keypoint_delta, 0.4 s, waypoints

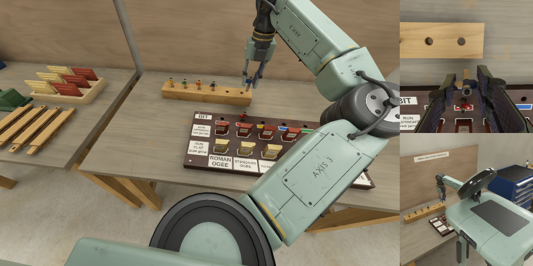R 196 330 523, 1 100 1, 99 0 -14, 30. Base. Head 9 52. Camera 472, 0 78 62, 100 0 0

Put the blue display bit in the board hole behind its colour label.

R621523392532500493473500502 B500500500
